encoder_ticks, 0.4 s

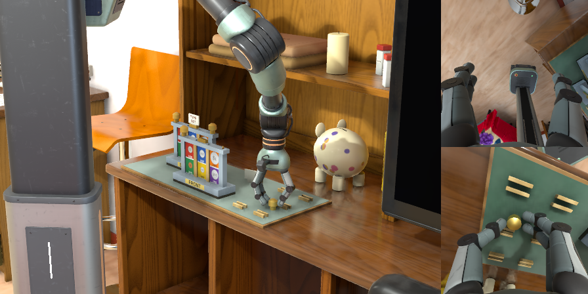R joints -35 44 84 47 -51 -71, 190 -503 37, 0 0 -100, 40 92 0, 27, tips 0 -22 145, 12 21 146, -12 21 146. L joints 37 -9 68 -7 -106 93, 599 163 285, 0 0 -100, 0 -100 0, 126, tips 0 75 145, 12 -74 147, -12 -74 147. Torso joints 945. Base. Camera -1648 -490 741, 95 7 -29, 7 -100 0
1647,2546,3007,2579,1470,1236,27,0,-22,145,12,21,146,-12,21,146,2474,1945,2826,1963,841,3112,126,0,75,145,12,-74,147,-12,-74,147,945,0,0,2048

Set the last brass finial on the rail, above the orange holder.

1655,2537,2994,2575,1472,1227,14,0,-16,145,12,14,146,-12,14,146,2474,1945,2826,1963,842,3112,126,0,75,145,12,-74,147,-12,-74,147,945,0,0,2048
